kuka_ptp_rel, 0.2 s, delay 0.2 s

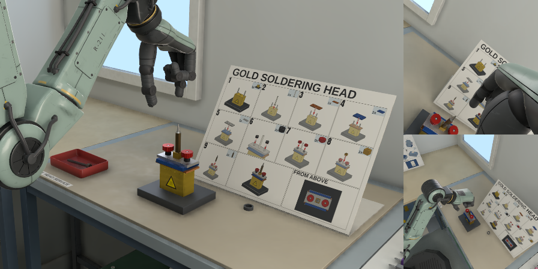R joints -16 3 136 -4 -99 4, 508 128 1109, 6 1 -100, 98 17 6, 39, tips 19 17 149, 20 96 150, 8 54 88, -13 48 79. Torso joints 787. Camera -101 -682 1360, 63 71 -32, 76 -65 4

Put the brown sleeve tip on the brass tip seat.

PTP_REL {A1 -0.01, A2 -0.04, A3 0.07, A4 -0.01, A5 -0.02, A6 0.00}
GRIP(39.3)
